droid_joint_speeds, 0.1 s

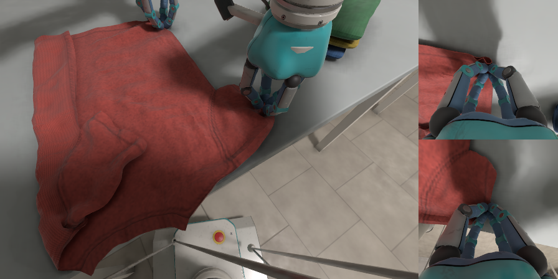R joints 85 37 -106 119 -108 61 15, 321 -121 16, 1 -1 -100, -4 -100 1, 1, tips 0 -10 124, 7 0 127, 0 4 125, -10 0 123. L joints 77 5 -74 34 -103 74 19, 566 33 15, 4 -1 -100, 91 -41 4, 3, tips 0 8 124, 9 0 123, 0 -8 123, -9 0 125. Torso joints 460. Base. Head -8 60. Camera 142 -9 236, 49 -7 -87, -14 -99 0

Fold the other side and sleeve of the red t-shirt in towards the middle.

[0.00, 0.00, 0.00, 0.00, 0.00, 0.00, 0.00, 1.00, 0.000, 0.081, -0.081, -0.107, 0.000, -0.143, 0.000, -0.102, -0.134, 0.103, 0.000, -0.124, 0.00, 0.00, 0.00, 0.00, 0.00, 0.00, 0.00, 1.00, 0.000, -0.014, -0.017, -0.014, 0.000, -0.027, 0.000, 0.018, -0.028, 0.018, 0.000, -0.029, 0.000, 0.000, 0.000, 0.00, 0.00, 0.00]
